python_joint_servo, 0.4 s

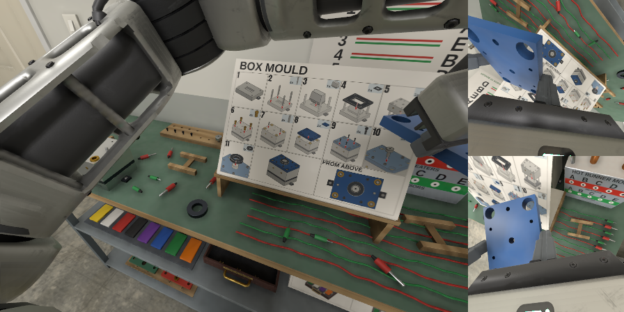R joints 127 60 -102 102 -67 75 8, 476 -221 314, 37 37 -85, 59 -80 -9, 0. L joints 116 -4 -80 93 81 -101 123, 400 -103 312, 59 0 -81, -38 88 -27, 0. Torso joints 396. Base. Head 24 36. Camera 120 36 444, 73 33 -59, 41 -91 0
right.servo_j([2.212, 1.052, -1.775, 1.774, -1.163, 1.302, 0.136])
right.gripper.move(0.000)
left.servo_j([2.026, -0.075, -1.391, 1.621, 1.405, -1.772, 2.149])
left.gripper.move(0.000)
torso.move(0.396)
base.move(0.000, 0.000, 0.000)
head.move(0.421, 0.636)

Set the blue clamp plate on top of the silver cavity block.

right.servo_j([2.212, 1.051, -1.769, 1.777, -1.146, 1.299, 0.133])
left.servo_j([2.026, -0.073, -1.390, 1.623, 1.394, -1.760, 2.150])
left.gripper.move(0.005)
base.move(-0.006, 0.000, 0.029)
